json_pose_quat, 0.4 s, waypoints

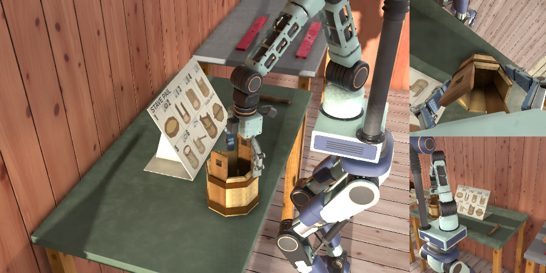R 263 394 946, 1 2 -100, -77 63 0, 138. Base. Camera -81 1519 1856, 31 -76 -57, -93 -36 -3
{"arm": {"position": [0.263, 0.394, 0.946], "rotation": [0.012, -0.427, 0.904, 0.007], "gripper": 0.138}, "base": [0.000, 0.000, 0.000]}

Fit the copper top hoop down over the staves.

{"arm": {"position": [0.262, 0.393, 0.948], "rotation": [0.000, -0.428, 0.904, 0.002], "gripper": 0.135}}
